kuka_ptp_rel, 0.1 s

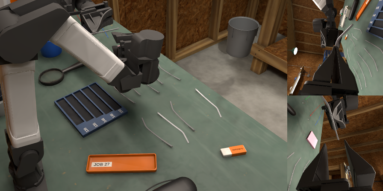R joints 9 12 133 -43 17 83, 372 -73 974, 14 99 -6, 9 5 100, 41. L joints 22 10 138 -53 30 87, 332 5 976, 13 -99 -4, -3 4 -100, 3. Camera 168 -778 1402, 28 70 -66, 92 -40 -3

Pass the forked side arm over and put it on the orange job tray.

R: PTP_REL {A1 0.00, A2 0.00, A3 0.00, A4 0.24, A5 0.11, A6 0.20}
R: GRIP(40.2)
L: PTP_REL {A1 0.05, A2 0.31, A3 0.25, A4 -3.22, A5 -0.25, A6 1.89}
L: GRIP(0.0)
